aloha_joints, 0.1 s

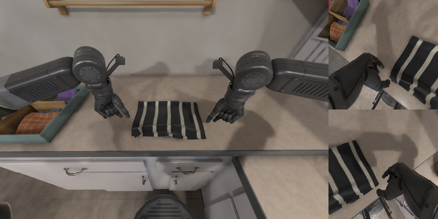R joints 119 55 -101 123 98 -92 131, 379 -193 103, -12 46 -88, 44 -77 -46, 24, tips 14 20 124, 15 74 126, 7 43 75, -10 40 66, -21 39 60. L joints 101 49 -80 118 91 -104 133, 400 169 107, -11 -46 -88, -44 -77 46, 24, tips 15 -20 124, 15 -74 125, 7 -44 74, -10 -40 66, -21 -39 60. Torso joints 306. Base. Head 0 42. Camera 91 0 436, 72 0 -69, 0 -100 0
[1.757, 0.852, -1.398, 2.054, 1.597, -1.808, 2.317, 0.26, 0.015, -0.020, 0.124, 0.015, -0.074, 0.125, 0.007, -0.044, 0.074, -0.010, -0.040, 0.066, -0.021, -0.039, 0.060, 2.074, 0.953, -1.770, 2.138, 1.705, -1.605, 2.280, 0.25, 0.014, 0.020, 0.124, 0.015, 0.074, 0.126, 0.007, 0.043, 0.075, -0.010, 0.040, 0.066, -0.021, 0.039, 0.060, 0.306, 0.000, 0.000, 0.000, 0.001, 0.733]

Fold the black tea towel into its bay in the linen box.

[1.802, 0.832, -1.447, 2.041, 1.553, -1.788, 2.198, 0.27, 0.015, -0.018, 0.124, 0.015, -0.076, 0.125, 0.007, -0.044, 0.073, -0.010, -0.040, 0.065, -0.021, -0.039, 0.059, 2.082, 0.941, -1.766, 2.153, 1.654, -1.610, 2.180, 0.28, 0.015, 0.018, 0.124, 0.015, 0.075, 0.126, 0.007, 0.043, 0.075, -0.010, 0.040, 0.066, -0.021, 0.039, 0.060, 0.306, 0.000, 0.000, 0.000, 0.001, 0.733]
